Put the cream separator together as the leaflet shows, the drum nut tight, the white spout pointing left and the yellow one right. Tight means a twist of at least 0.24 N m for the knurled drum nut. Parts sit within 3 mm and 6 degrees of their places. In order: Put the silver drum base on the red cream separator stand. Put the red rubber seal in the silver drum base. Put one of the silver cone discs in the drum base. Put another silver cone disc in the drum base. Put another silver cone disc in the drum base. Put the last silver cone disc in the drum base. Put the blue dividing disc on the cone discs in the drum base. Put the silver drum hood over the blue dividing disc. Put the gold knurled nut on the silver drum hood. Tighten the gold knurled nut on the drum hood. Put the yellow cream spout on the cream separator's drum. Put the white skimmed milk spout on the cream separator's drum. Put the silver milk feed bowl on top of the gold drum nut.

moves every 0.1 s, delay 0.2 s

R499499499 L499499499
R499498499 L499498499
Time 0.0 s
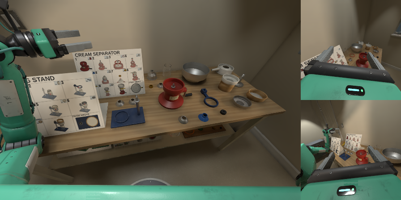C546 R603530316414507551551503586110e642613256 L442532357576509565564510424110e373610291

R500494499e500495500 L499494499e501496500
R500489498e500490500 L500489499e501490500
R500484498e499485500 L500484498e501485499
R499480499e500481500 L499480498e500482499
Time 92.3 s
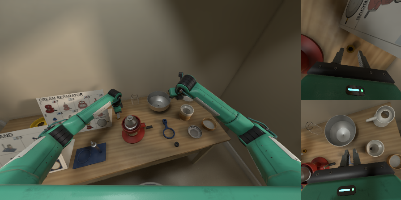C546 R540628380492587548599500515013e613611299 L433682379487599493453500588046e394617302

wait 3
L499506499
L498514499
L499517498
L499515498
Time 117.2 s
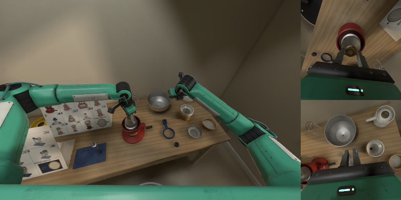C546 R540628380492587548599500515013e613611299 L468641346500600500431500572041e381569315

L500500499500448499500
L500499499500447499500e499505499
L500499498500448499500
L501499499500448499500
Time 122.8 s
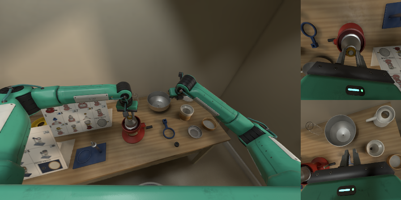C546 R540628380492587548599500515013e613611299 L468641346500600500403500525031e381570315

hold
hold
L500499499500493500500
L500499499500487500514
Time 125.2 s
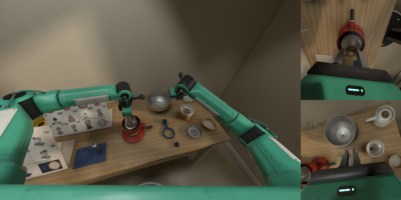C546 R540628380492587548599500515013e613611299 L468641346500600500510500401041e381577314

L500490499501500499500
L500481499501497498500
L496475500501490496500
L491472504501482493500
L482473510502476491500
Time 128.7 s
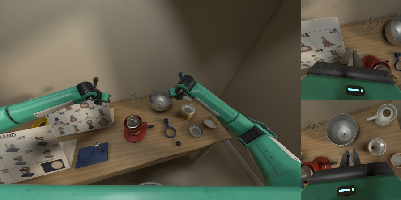C546 R540628380492587548599500515013e613611299 L428634374508587549599500485013e353578285

B484540492
B483544490
B481548489
B479553489
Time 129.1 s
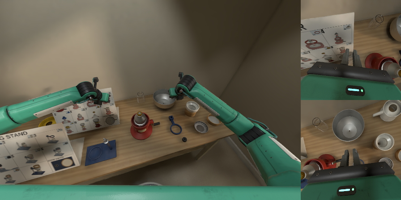C546 R540628380492587548599500515013e613611299 L428634374508587549599500485013e354578285

B478557488
B477560487
B476563486
B475565486
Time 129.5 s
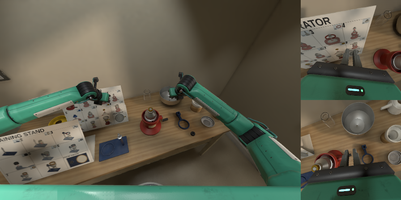C546 R540628380492587548599500515013e613611299 L428634374508587549599500485013e354578286

B475567486
B474569485
B474569485
B474569485
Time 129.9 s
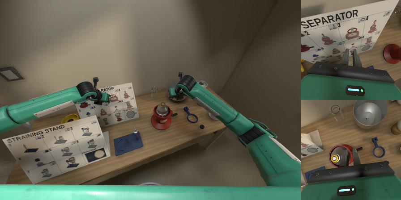C546 R540628380492587548599500515013e613611299 L428634374508587549599499485013e354578286

B474568486
B474568486
B475566486
B476564486
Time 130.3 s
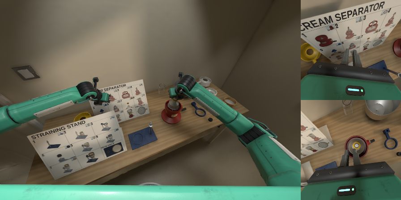C546 R541628380493587548599500515013e613611299 L428634374508587549599499485013e354578286

B476561487
B477558487
B479555488
L502499499 B481551489
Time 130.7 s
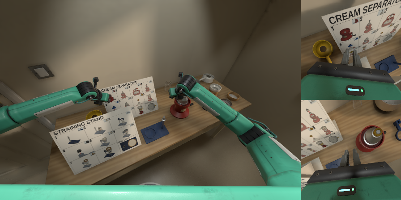C546 R541628380493587548599500515013e614611299 L428635374508587549599499485013e355578286

B482547490
B483543491
B485537492
B488531493
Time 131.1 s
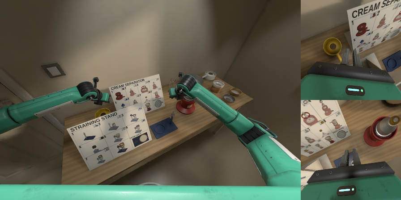C546 R541628380493587548599500515013e614611299 L428635374508587549599499485013e355578286

B490527494
B492521496
B494514497
B497508498
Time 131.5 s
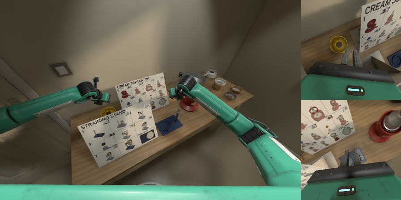C546 R541628380493587548599500515013e614611299 L429635374508587549599499485013e355578286

hold
hold
hold
hold
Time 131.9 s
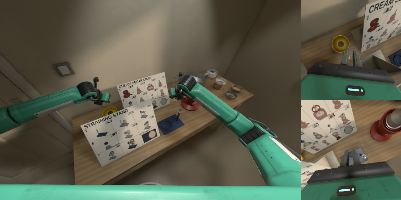C546 R541628380493587548599500515013e614611299 L428635374508587549599499485013e355578286

hold
L492509503
L484519509500501500500
L477527514500502500500
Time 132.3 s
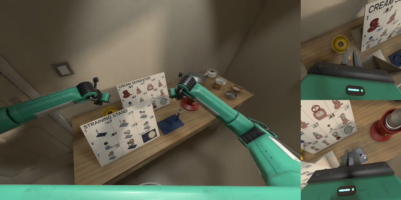C546 R541628380493587548599500515013e613611299 L427636375508587549599499485013e354579285

L472532516500502500500
L469536518500502501500
L468538518500503501500
L469539517
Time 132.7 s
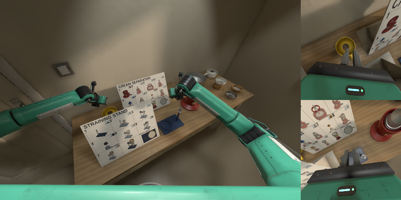C546 R541628380493587548599500515013e613611299 L415650382509587548598500483013e354582284

L471539515500502500500e507510506
L477537511500502500500
L483533509501502501500
L490527505
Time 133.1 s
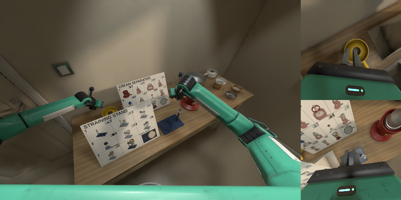C546 R541628380493587548599500515013e613611299 L403668389511588547598499479013e357587285

L495520502
L499510500
hold
L501498499500500500500
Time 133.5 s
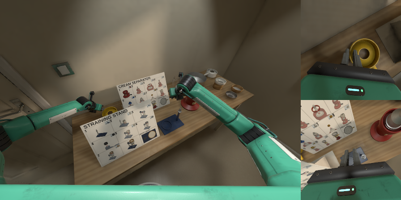C546 R541628380493587548599500515013e613611299 L400677391511587548598500478013e359591286

hold
hold
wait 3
L501506500
L502514502
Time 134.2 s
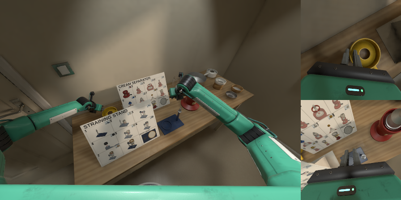C546 R541628380493587548599500515013e613611299 L400677391511587547598500478013e359591286

L502517502
L501515501
L500511499
L501507499
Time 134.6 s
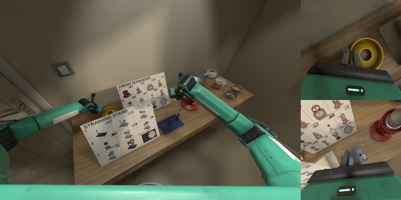C546 R541628380493587548599500515013e613611299 L400683392511587547598500478013e362594288

L501503499
hold
hold
L500498499500500500487
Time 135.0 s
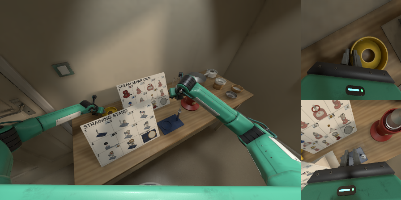C546 R541628380493587548599500515013e613611299 L400686392511587547598500478013e363595288

hold
hold
hold
hold
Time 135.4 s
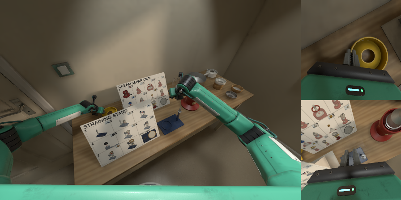C546 R541628380493587548599500515013e613611299 L400686392511587547598500478004e363595288

hold
L501489498500498500500
L500479498500495500500
L498472495500491500500
L497469491500487500500
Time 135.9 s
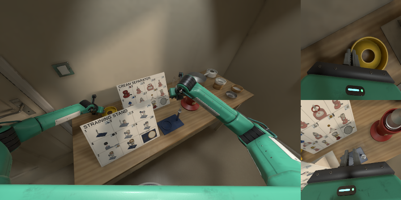C546 R541628380493587548599500515013e613611299 L400682392509587548598500481004e361594287

L493464487500484500500e488484492
L492463483500482499500
L490463480500481499500
R501499499 L490465477500481500500
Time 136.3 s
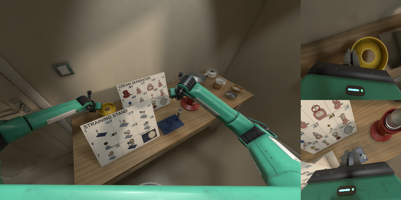C546 R541628380493587548599500515013e613611299 L397668387498587549600500504004e355587283

L489465476500481500500
L488466475499481500500
L487467474499481500500
L487468472500481500500
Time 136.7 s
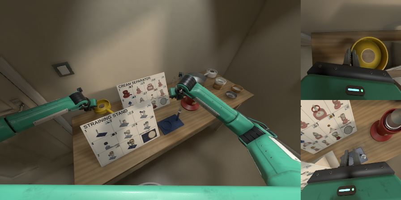C546 R541628380493587548599500515013e613611299 L392653377484587546595500532004e350582276

L487469471500480500500
L487470470499480499500
L487471469499481499500
L486471469499481500500
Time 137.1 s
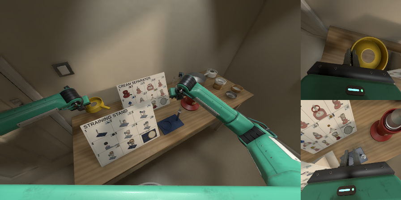C546 R541628380493587548599500515013e614611299 L386640365472587540581500558004e346577270

L486471469500481500500
L487472468500481500500
L487473467499481500500
L487473467499481500500
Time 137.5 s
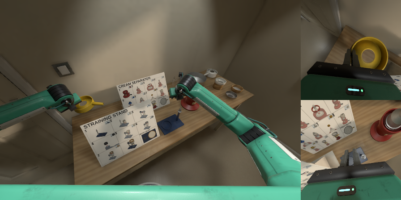C546 R541628380493587548599500515013e614611299 L379628352462587531562499579004e342572262

L487473467499480499500
L488473468500481499500
L490476471500483500500
L492480475499486500500
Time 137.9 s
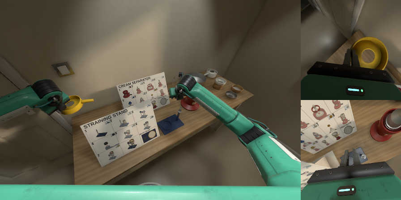C546 R541628380493587548599500515013e613611299 L373616339455587519537499593004e340567255

L494483480499489500500
L496487486499492500500
L498492492
L500497497500499500500
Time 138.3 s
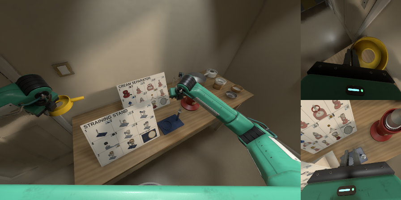C546 R541628380493587548599500515013e613611299 L370609331452587510521500598004e339564252

hold
L501499499
hold
B501498501
B502494502
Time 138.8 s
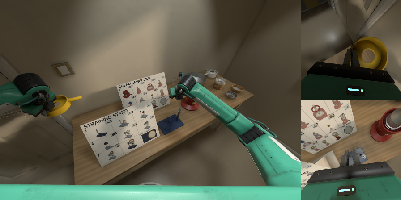C546 R541628380493587548599500515013e614611299 L370609330452587510520500598004e339564251

B503489503
B504484504
B505479506
B506475507
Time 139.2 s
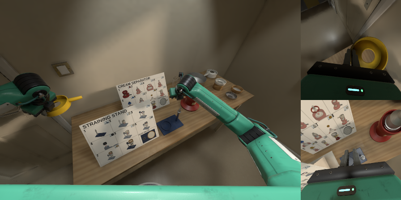C546 R541628380493587548599500515013e614611299 L370609330452587510520500598004e340564251

B508470508
B509466509
B510462511
B511458512
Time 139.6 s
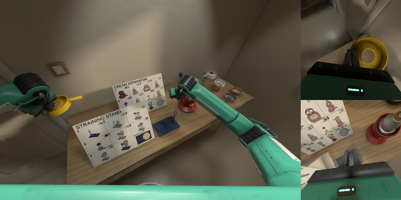C546 R541628380493587548599500515013e614611299 L370609330452587510520500598004e340564252

B512454513
B513451514
B514448514
B515444515
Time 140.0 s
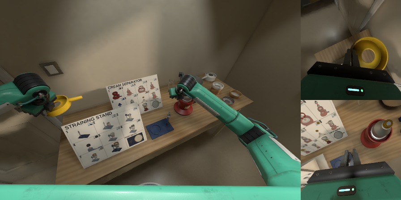C546 R541628380493587548599500515013e614611299 L370609330452587510520500598004e339564251

B516441517
B517438518
B517436518
B518434518
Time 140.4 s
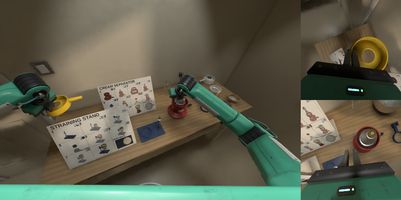C546 R541628380493587548599500515013e614611299 L370609330452587510520500598004e339564251

B519433519
B519430520
B519429520
B520428520
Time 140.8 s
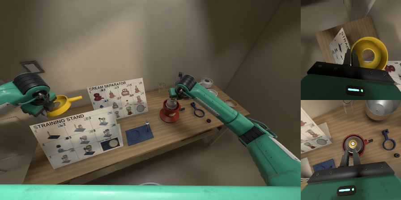C546 R541628380493587548599500515013e614611299 L370609330452587510520500598004e339564251

B520427520
B520427520
B520428520
B520427521
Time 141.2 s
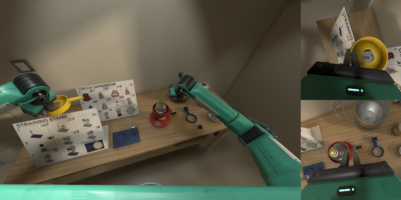C546 R541628380492587548599500515013e613611299 L370609330452587510520500598004e339564251

B520427521
B520428520
B519430519
B518432519
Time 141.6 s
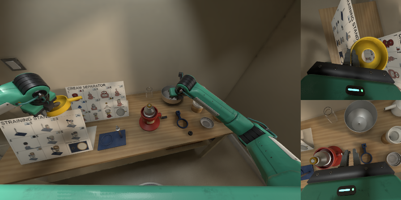C546 R541628380493587548599500515013e613611299 L370609330452587510520500598004e339564251

B518433519
B518435518
B517437518
B516440517
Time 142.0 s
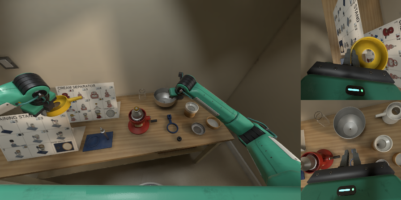C546 R541628380493587548599500515013e613611299 L370609330452587510520500598004e339564251

B516442516
B515445515
B514449515
B513452514
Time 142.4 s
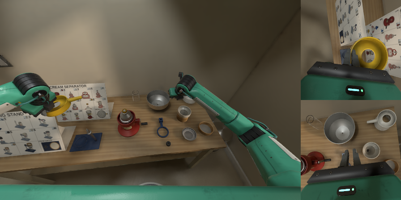C546 R540628380492587548599500515013e613611299 L370609330452587510520500598004e338564251

B512456512
B511460511
B509464510
B508467509
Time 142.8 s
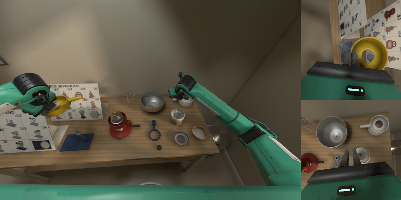C546 R540628380492587548599500515013e613611299 L370609330452587510520500598004e338564251

B507472508
B506477507
B505481505
B504485504
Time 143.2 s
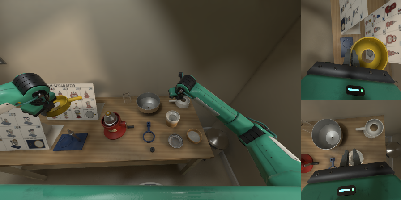C546 R540628380492587548599500515013e613611299 L370609330452587510520500598004e338564251

B503491503
B501496501
hold
hold
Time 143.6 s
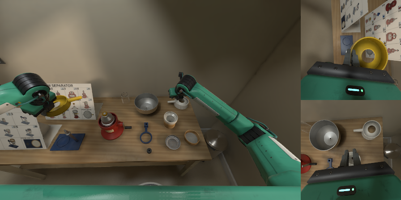C546 R540628380492587548599500515013e613611299 L370609330452587509520500598004e338564251

hold
hold
hold
hold
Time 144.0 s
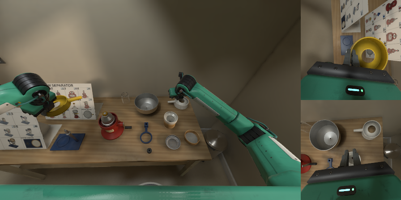C546 R541628380493587548599500515013e614611299 L370609330452587510520500598004e339564251

hold
R510506505
R519513513501501500500
R528518520
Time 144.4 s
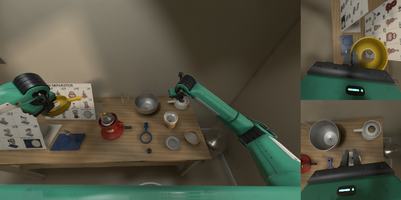C546 R542629381493587548599500515013e614611299 L370609330452587510520500598004e339564251

R533520523501501500500
R537523525502501501500
R538524526502502501500
R539524526502502500500
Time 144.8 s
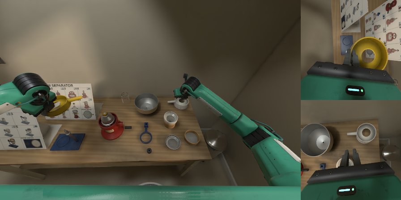C546 R555638391493586550599500514013e618612295 L370609330452587510520500598004e339564251

R537525527502501500500
R537526527502501500500
R536527527502502500500
R534528526502502500500
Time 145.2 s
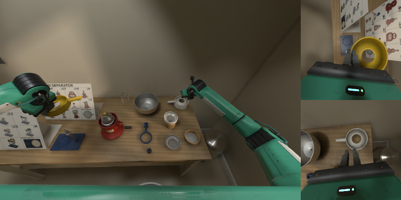C546 R571649403494585552599500511013e620612294 L370609330452587510520500598004e339564251

R531529525502501500500
R526528521502501500500
R520526516
R512522509
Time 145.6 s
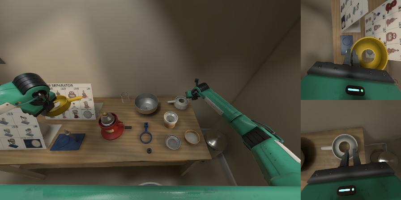C546 R585662414495584553600500509013e616613296 L370609330452587510520500598004e339564251

R506517504
R503510501
hold
hold
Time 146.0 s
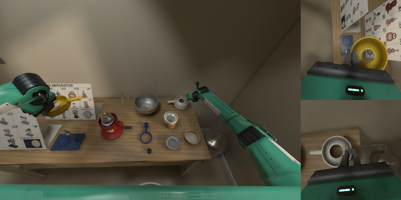C546 R588670417495584554600500509013e613614297 L370609330452587510520500598004e339564251

hold
hold
hold
R501499499
hold
hold
R501499499
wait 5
R500503504
R500508509
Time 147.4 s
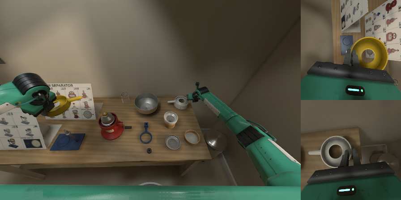C546 R589670417495584554600500509013e613614297 L370609330452587510520500598004e339564251

R499512509
R500513505
R501510501
R501506499
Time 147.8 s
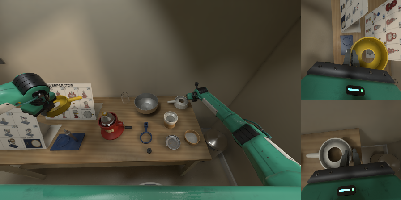C546 R588674421495584554600500509013e608614300 L370609330452587510520500598004e339564251

R500503498
R500501499
hold
R501500499500500500487
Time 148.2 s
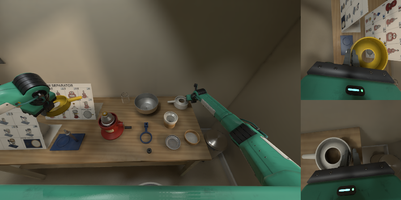C546 R588677421495584554600500509013e607615301 L370609330452587510520500598004e339564251

hold
hold
hold
R500500499
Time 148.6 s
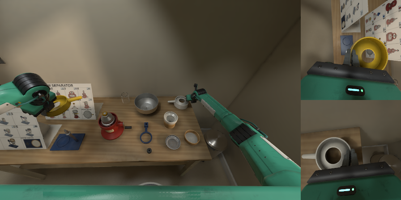C546 R589677421495584554600500509004e607615301 L370609330452587510520500598004e339564251

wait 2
R499490498 L495502507
R497480497 L489505516
R493470495 L485508523
R486464492 L482509526
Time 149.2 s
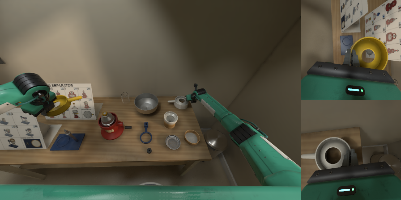C546 R588674421496584554600500509003e609614300 L368610332452587509520501598004e339564253

R479460488 L480510528
R473459485 L479510529
R470460483 L482509526
R468461482500499501500 L485508522
